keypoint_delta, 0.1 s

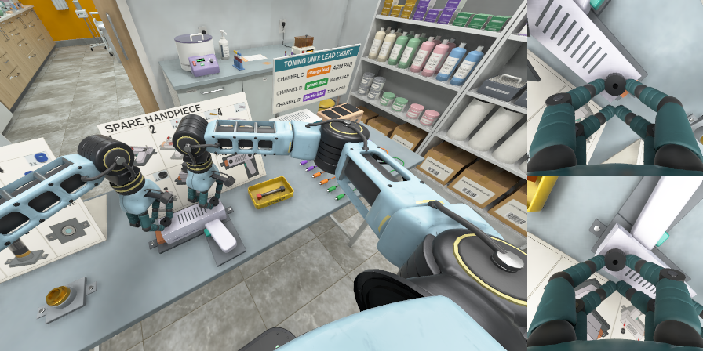R -160 455 349, -6 100 2, -37 0 -93, 21, tips 18 -18 131, 19 19 131, -19 8 128, -19 -6 127. L -280 458 280, 7 100 -2, -27 0 -96, 21, tips 19 18 131, 19 -18 131, -19 -7 128, -19 7 128. Base. Camera 535, 0 72 70, 100 0 0

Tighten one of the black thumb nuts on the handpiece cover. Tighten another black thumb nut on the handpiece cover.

R502500497483500504506499485t500495499i500505499m500506500r500492500 L498501492516499496491499513t500505499i500495499m500492500r500507500 B500500500
